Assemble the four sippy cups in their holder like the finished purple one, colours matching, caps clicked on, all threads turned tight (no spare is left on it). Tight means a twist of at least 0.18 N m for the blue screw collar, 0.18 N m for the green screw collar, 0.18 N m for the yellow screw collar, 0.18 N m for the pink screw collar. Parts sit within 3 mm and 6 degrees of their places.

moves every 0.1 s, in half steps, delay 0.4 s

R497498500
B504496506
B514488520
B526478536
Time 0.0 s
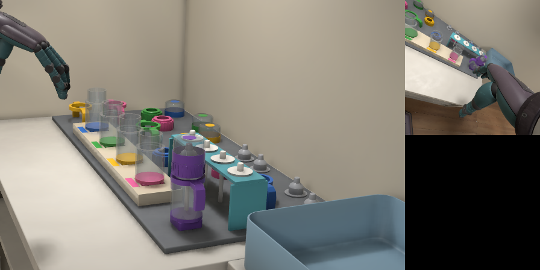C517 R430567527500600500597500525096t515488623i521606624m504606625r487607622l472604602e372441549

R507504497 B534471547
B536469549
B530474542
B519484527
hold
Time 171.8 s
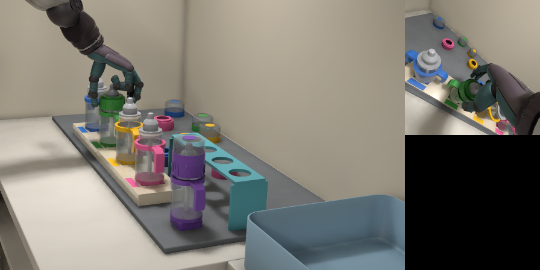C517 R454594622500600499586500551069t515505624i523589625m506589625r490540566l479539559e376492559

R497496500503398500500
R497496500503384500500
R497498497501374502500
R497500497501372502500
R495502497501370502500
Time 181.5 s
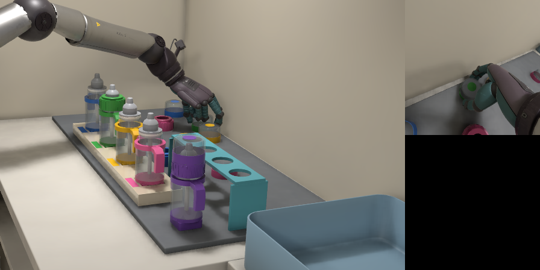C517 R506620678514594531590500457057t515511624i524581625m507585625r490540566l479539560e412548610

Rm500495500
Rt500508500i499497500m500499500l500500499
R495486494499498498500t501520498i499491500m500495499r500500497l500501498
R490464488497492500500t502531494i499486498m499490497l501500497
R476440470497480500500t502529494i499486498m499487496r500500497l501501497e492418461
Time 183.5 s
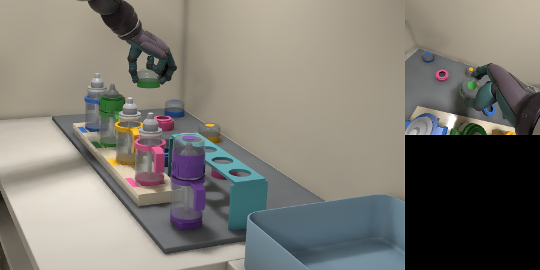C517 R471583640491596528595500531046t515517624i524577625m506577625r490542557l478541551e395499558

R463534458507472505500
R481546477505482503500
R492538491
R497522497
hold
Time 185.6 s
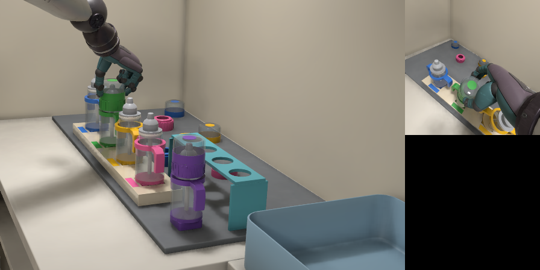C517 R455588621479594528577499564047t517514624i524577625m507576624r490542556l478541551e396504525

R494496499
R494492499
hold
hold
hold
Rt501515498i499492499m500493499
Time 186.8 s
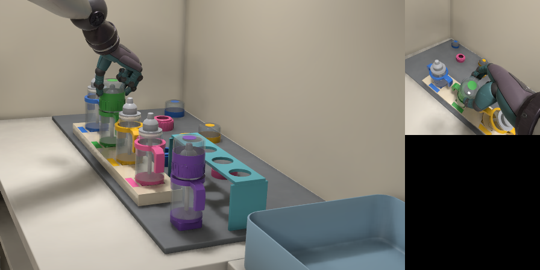C517 R454587621478594527577500564050t516514624i524579625m506578625r490542556l478541551e394504525

R508430504499496496500t499494500i500505500m500506500r500499504l501498504
R532444518498486491500r500500503l501500504
R558468528497476487500t500501500m500499500r500500502l500500504
R581492540496468485500t500501500r500500502
R595506545496464483500r500500502e611576524
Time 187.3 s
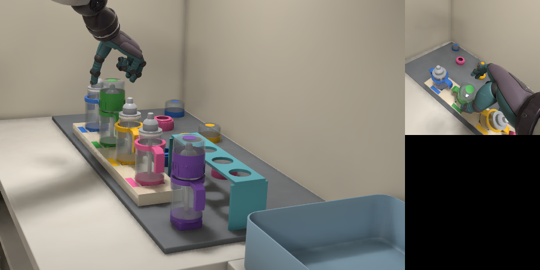C517 R454579621478594527577500564081t516499624i524595626m506595625r490540561l478539555e392502525

R598514549496462483500r500500502e614586534
R597520548495462481500r500500502e607590547
R590532545493462482500
R583550543492462483500
R571570538493462485500
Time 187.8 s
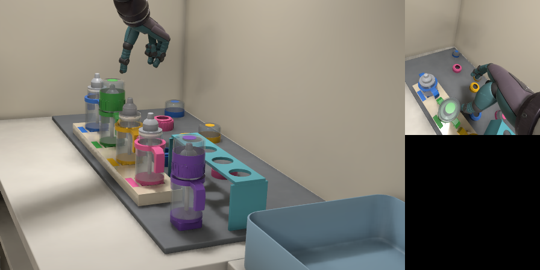C517 R470574629483596520561494579080t515499624i524594626m506594625r490540564l478539559e405510528

R558586531493462485500
R542598520492460486500
R530602515490460485500
R519602511490464488500
R511594507491466489500
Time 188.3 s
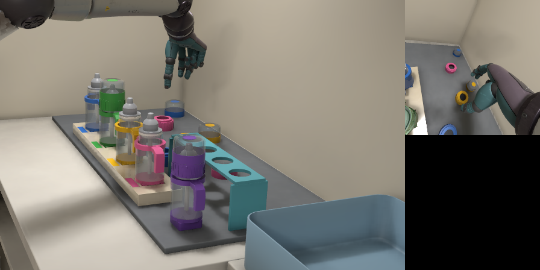C517 R490585638490599511533493594080t515499624i524594626m506594625r490540566l478539560e426531541

R503574503494474492500
R498554501495480494500
R499528498
R499512498
hold
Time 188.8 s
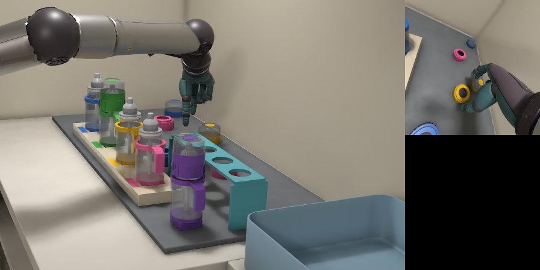C517 R497607641498600502504498600080t515499624i524594626m506594625r490540566l478539560e435548551

hold
hold
R498518501t500506500i500496500m500495500
R498536501e507526499
R498546501i500496500m500495500
R499538498t500505500i500496500m500495500
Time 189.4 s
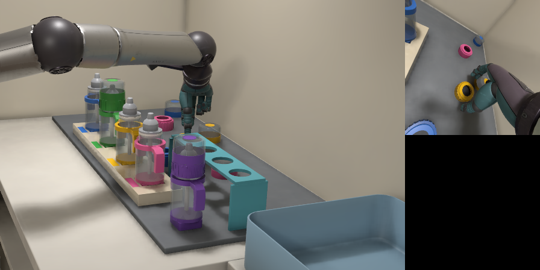C517 R497613641500600500498500600080t515499624i524594626m506594625r490540566l478539560e437552554

R499524498t500505500i500496500m500495500
Rt500505500i500496500m500495500
Rt500505500i500496500m500495500
Rt500505500i500496500m500495500
Ri500496500m500495500
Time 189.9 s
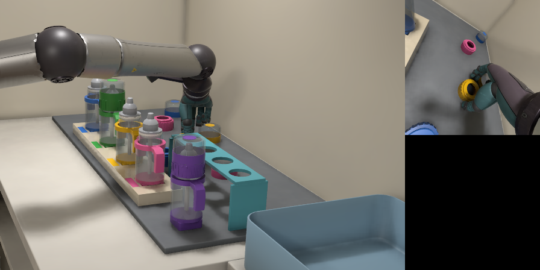C517 R497620642500600500498500600067t515506624i524589626m506587625r490540566l478539560e438556553

R496494498500498500500t500504500i500496500m500495500
R496474498500492500500t500499500i500495500m500501500
R495450494500486500500i500495500m500501500
R492426486500474500500t500501500i500500499m500499500
R484412474500466500500t500509499i500498499m500495499r500500499l501500499
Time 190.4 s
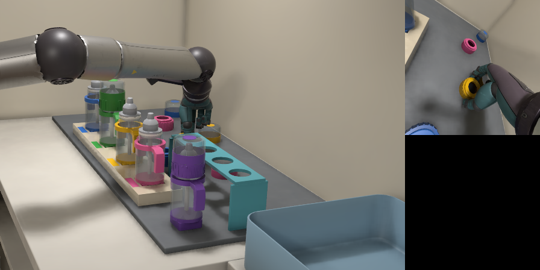C517 R497621642500600500498500600055t515512624i524583626m506581625r490540566l478539560e438557553

R473410460500458500500t501516499i500496500m500492499r500500497l501500497
R467414449500456500500t501519498i499492500m500491498
R461422439500456500500r500500497
R457428434500456500500t501517498i499490499m500489498r500500497l501500497e492476471
R454434427500456500500e491478463
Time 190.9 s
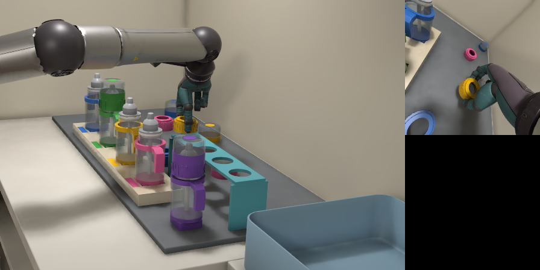C517 R495608639500600500481500598053t515512624i524580625m506580625r490540565l479539559e437554555

R450440425498456501500r500500497
R449444420498456501500t501518497r500501497l500500498
R449448420498456501500
R449448420500456503500
R449450420500456503500m500491498r499501498l500501498
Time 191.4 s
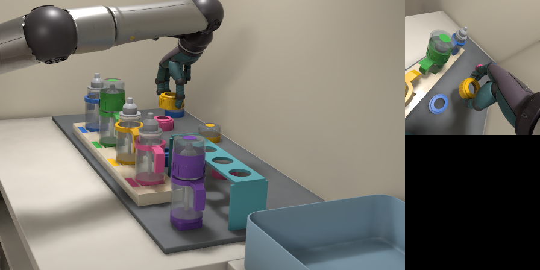C517 R486591625501600500448500586051t516513624i524580626m506579625r490540561l479539555e435547549

R446452420498456501500
R446456420500458500500e481478454
R451470426498462501500r500502499l500501499e483486457
R460488437498468501500
R476524460498478501500
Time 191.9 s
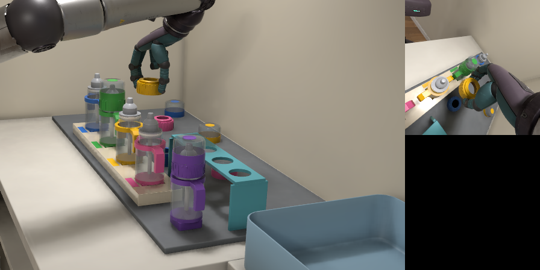C517 R475579607500600500422500563051t516513624i524580626m506579625r490541557l479540552e431540539

R488552482
R495562494
R497554500
R497532500
hold
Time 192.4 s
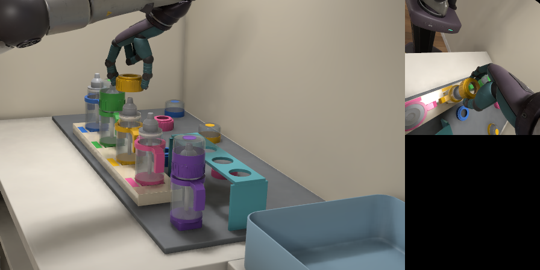C517 R466577594501600500409500542051t516513624i524580626m506579625r490543556l478541551e427537529

hold
hold
hold
hold
R497498500
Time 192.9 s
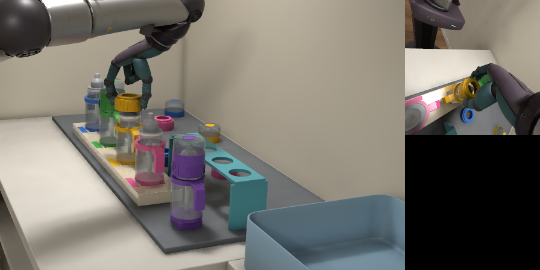C517 R466586593500600500409500541051t516513624i524580626m506579625r490543556l478541551e428540527

hold
R496498501
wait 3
R502502499
R503508497
R503520497
R502528499
R500530500
R497524500500504500500
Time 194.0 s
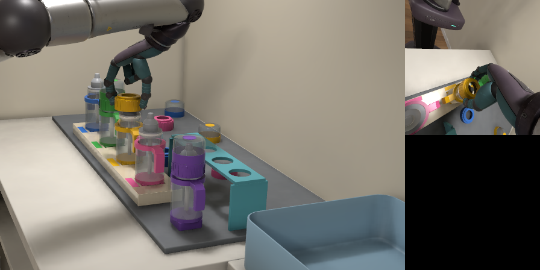C517 R466586594500600500409500541051t516513624i524580626m506579625r490543556l478541551e428540527

R497514500500526500500e493504475
R497504500502552499500e478494451
R499500498502584499500
R499500498500608500500
R497500497500620500500
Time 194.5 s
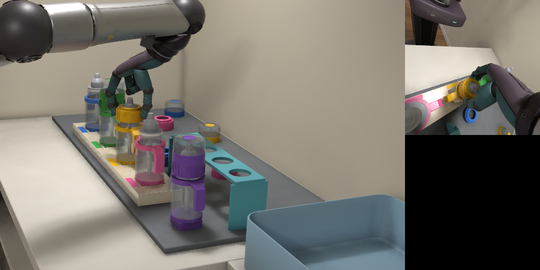C517 R467592594500600500410500543051t515513624i524580626m506579625r490543556l478541551e429542526

R497500497500624500500e408428430
R497500497502626499500
R497500500502626499500
R496500498502626499500
R496500498502624499500
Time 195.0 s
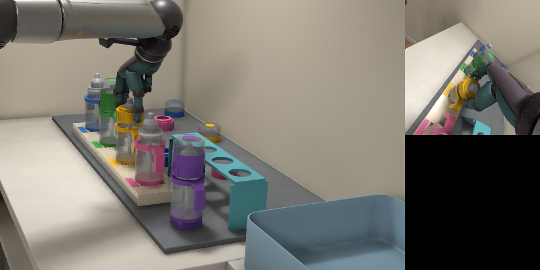C517 R467592593500600499461501592051t515513624i524579626m506579625r490543556l478541551e419536512

R496502498500614500500t503519498l500501500
R496502498500604500500
R496502498499594498500
R496500498499584498500e432442642
R496500498499574498500
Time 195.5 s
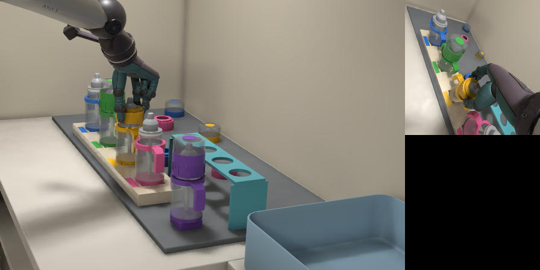C517 R467593593500600500553500585051t514513624i524579626m506579625r490543556l478541551e395511512

R496500498500570500500
R494500499500574500500
R496500501499580498500
R497500500499586498500t504518497
R497500500499598498500
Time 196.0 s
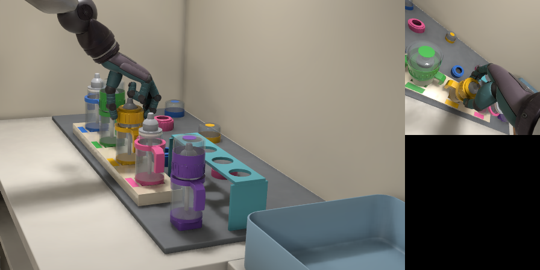C517 R467593593499600500595500533051t515513624i524579625m506579625r490543556l478542551e378493543

R497500500499610498500e546518551
R498500501497620500500
R498500501497624500500
R498500501500626500500
R498500501500626500500
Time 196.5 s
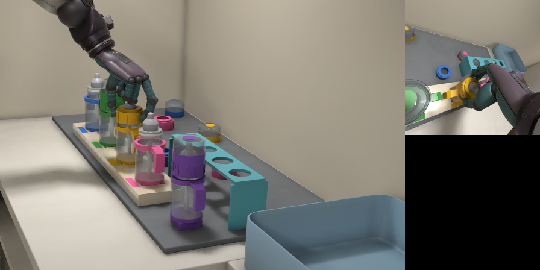C517 R466593593500600501594501467051t516514624i524580626m506580625r490543556l478542551e376492559

R498500501500626500500
R498500501498624501500e579560547
R498500501498610501500
R500500500500592503500
R499500498501560502500
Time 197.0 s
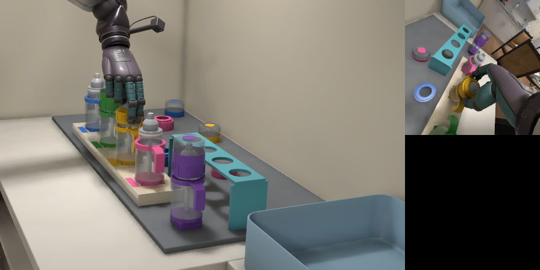C517 R466593593501600501527501404051t516514624i524580626m506579625r490543556l478542551e391499571

R499498498500530500500t501518498
R499498498500510500500
hold
hold
hold
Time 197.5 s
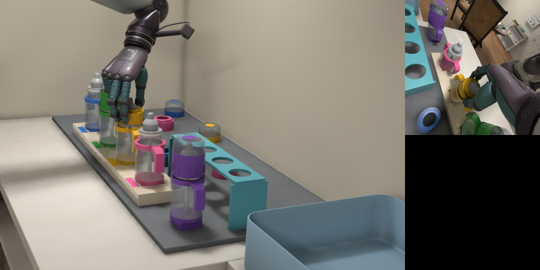C517 R466593594500600500458500409051t517514624i524580626m506579625r490543556l478542551e404510579

hold
R499500498
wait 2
Rt500511499i499494499m500494499
R500500497500498500500t500502500i500499500m500499500
Rt500498500i500502500m500502500
R499500498500494500500t500496500i500504500m500504500
R499500498500474500500t500492500i500508500m500508500r500499501l500499501
R497500497500446500500t500492500i500508500m500508500r500497503l500500503
R497498497500416500500t499495500i500504500m500505500r500498506l500499504
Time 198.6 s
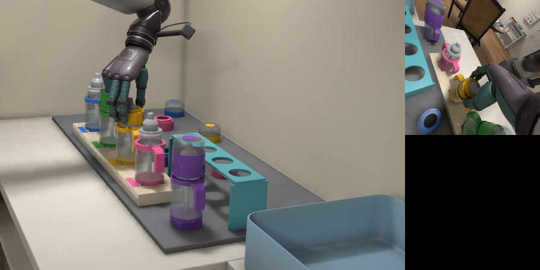C517 R467593593500600500456500410053t516513625i524581625m506580625r490543556l478542551e405510579

R497498497500392500500t499499500r500498506l501498506e441450465
R499498498500380500500r500500503
R499498498500376500500r500500502l501500502
R499498498502376499500r500500502l500500502
R499498498502376499500
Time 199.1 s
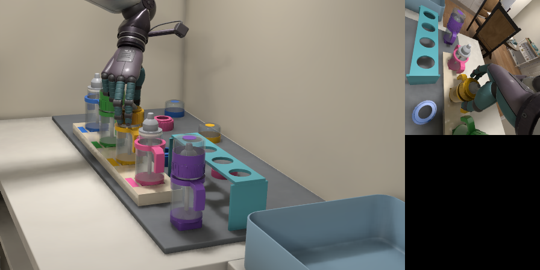C517 R467593593500600500492500400070t516504625i524589626m506589625r490540560l478541554e400507578

R497498497502376499500r500500502
R497498497500378500500r500500502
R499496496500390497500
R500498497502406499500
R500498497502416499500
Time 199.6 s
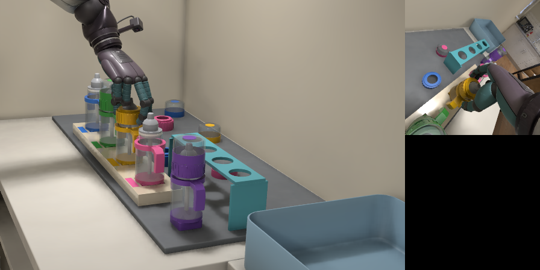C517 R467593593499600500578501437069t515505625i524589626m506589625r490540564l478540559e384495566

R500498497502424499500e508502437
R502498496502426499500
R502498496502428499500
R502498499503424500500
R502498499501416502500
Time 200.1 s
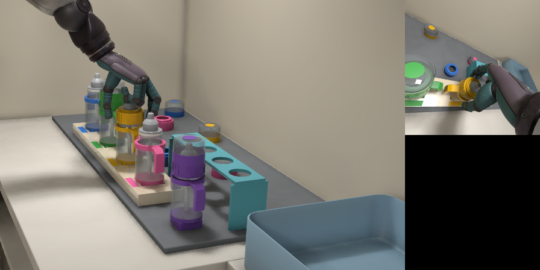C517 R466593593499600499599501512069t515505625i524589626m506589625r490540566l478540559e375491555

R500496497503406500500
R500494497503394500500
R500496497503384500500
R500498497502376499500
R499500498500374500500
